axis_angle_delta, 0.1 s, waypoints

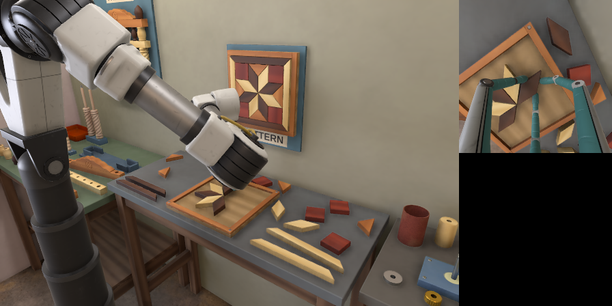R 491 -184 35, 9 4 -100, 44 -90 0, 35, tips 0 -26 199, 15 9 197, -24 14 199. Base. Camera -253 -787 563, 71 58 -40, 62 -78 -4

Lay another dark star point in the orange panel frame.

position: -0.2 0.0 -0.6; rotation: -0.16 -0.16 -0.97 0.5; gripper: 2.1; thumb: 0.0 0.6 -0.1; index: 0.0 -0.1 -0.1; middle: 0.6 -0.9 -0.2
base: 0.0 0.0 0.0
